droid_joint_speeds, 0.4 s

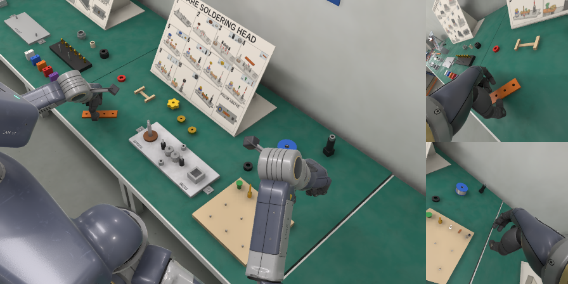R joints 76 75 -60 104 60 -91 31, 478 -395 192, 0 0 -100, 97 -26 0, 30, tips 15 24 124, 24 69 125, 6 69 125, -10 40 66, -22 39 59. L joints 57 58 -81 93 26 -82 63, 551 319 16, 0 0 -100, -84 -54 0, 24, tips 16 -19 106, 16 -74 107, 6 -43 74, -10 -40 66, -22 -39 60. Torso joints 505. Base. Camera -175 -587 1097, 56 37 -74, 54 -84 0

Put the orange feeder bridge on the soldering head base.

[0.00, 0.00, 0.00, 0.00, 0.00, 0.00, 0.00, 0.68, 0.000, 0.000, 0.000, 0.000, 0.000, 0.000, 0.000, 0.000, 0.000, 0.000, 0.000, 0.000, 0.000, 0.000, 0.000, -0.01, -0.01, 0.00, -0.02, -0.02, 0.00, 0.02, 0.75, 0.000, 0.000, 0.000, 0.000, 0.000, 0.000, 0.000, 0.000, 0.000, 0.000, 0.000, 0.000, 0.000, 0.000, 0.000, 0.000, 0.000, 0.000, 0.000]
